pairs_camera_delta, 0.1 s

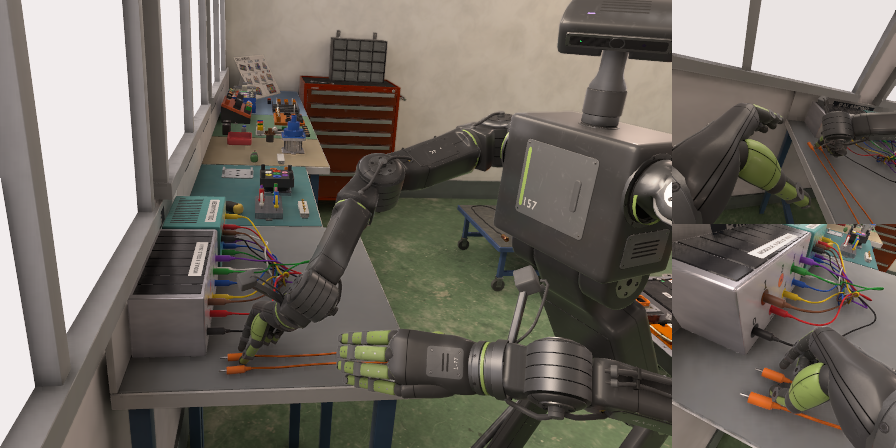R -166 230 998, -50 84 23, -20 -37 91, 14, tips 15 27 124, 15 67 125, 6 44 74, -10 40 66, -22 39 59. L 66 164 728, -38 19 91, 92 18 34, 96, tips 15 12 123, 21 -106 124, 4 -106 125, -13 -107 122, -28 -104 102. Base. Camera 602, 6 -93 -36

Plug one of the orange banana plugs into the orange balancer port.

R: position x=-1 y=+1 z=+1 grip=-1 thumb thumb_x=+0 thumb_y=+2 thumb_z=+0 index index_x=+0 index_y=-2 index_z=+0 middle middle_x=+0 middle_y=+0 middle_z=+0 ring ring_x=+0 ring_y=+0 ring_z=+1 little little_x=+0 little_y=+0 little_z=+0 | L: position x=+0 y=+0 z=+0 rotation rx=+0.0 ry=+0.0 rz=-0.1 | base forward=+0 left=+0 turn_left=+0.0
